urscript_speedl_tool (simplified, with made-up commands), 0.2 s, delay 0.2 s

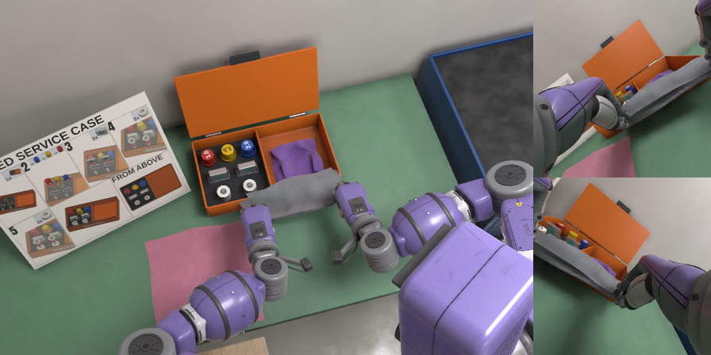R 141 1219 493, -10 91 41, -24 -42 88, 0, tips 14 37 125, 24 50 126, 6 51 126, -10 43 56. L -48 1218 446, -10 91 41, 22 43 -88, 0, tips 13 -36 126, 21 -47 124, 4 -50 126, -12 -47 122. Base. Camera 1300, -2 91 41, 100 3 0

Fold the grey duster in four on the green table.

right: speedl(in_tool([-0.003, -0.056, 0.034, 0.12, -0.01, 0.00]), a=5)
right: rq_move(255)
right: set_thumb([0.000, 0.000, 0.000])
right: set_index([0.000, 0.000, 0.000])
right: set_middle([0.000, 0.000, 0.000])
right: set_ring([0.000, 0.000, 0.000])
left: speedl(in_tool([0.007, 0.054, 0.034, -0.15, -0.02, 0.00]), a=5)
left: rq_move(255)
left: set_thumb([0.000, 0.000, 0.000])
left: set_index([0.000, 0.000, 0.000])
left: set_middle([0.000, 0.000, 0.000])
left: set_ring([0.000, 0.000, 0.000])
set_base([0.000, 0.000, 0.00])
